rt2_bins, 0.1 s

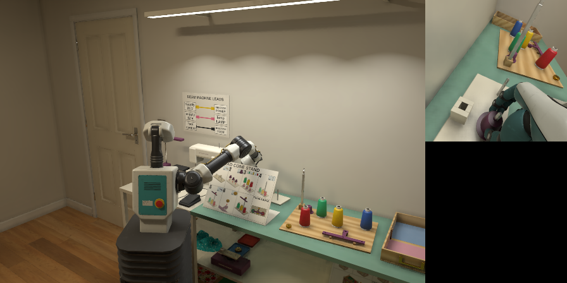R 477 -592 53, 19 -17 -97, -67 -75 0, 25, tips 15 25 124, 23 64 126, 7 66 125, -10 43 56, -22 42 51. Base. Camera -1521 -417 912, 96 8 -26, 8 -100 -2

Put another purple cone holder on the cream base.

0 128 128 127 128 128 128 227 128 128 128 128 128 128 128 128 128 128 128 128 128 128 128 128 128 128
